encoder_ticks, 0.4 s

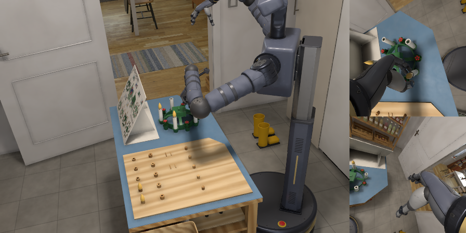R joints 125 45 -81 107 -89 97 -118, 481 -167 480, 0 0 -100, 100 0 0, 96, tips 15 -12 123, 21 106 124, 4 106 125, -13 107 122, -28 104 102. L joints 67 43 -73 114 69 -88 32, 441 142 122, -36 25 -90, -73 52 44, 27, tips 15 -26 125, 24 -68 125, 6 -68 125, -10 -40 66, -21 -39 60. Torso joints 743. Base. Camera -154 1746 1161, 35 -77 -54, -93 -36 -8
3468,2560,1122,3268,1031,3154,708,96,15,-12,123,21,106,124,4,106,125,-13,107,122,-28,104,102,2809,2539,1215,3345,2833,1050,2411,27,15,-26,125,24,-68,125,6,-68,125,-10,-40,66,-21,-39,60,743,0,0,2048

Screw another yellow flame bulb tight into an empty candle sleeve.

3468,2560,1123,3268,1031,3154,707,96,15,-12,123,21,106,124,4,106,125,-13,107,122,-28,104,102,2801,2541,1224,3358,2798,1013,2641,27,16,-26,125,24,-68,125,6,-68,125,-10,-40,66,-21,-39,60,743,0,0,2048
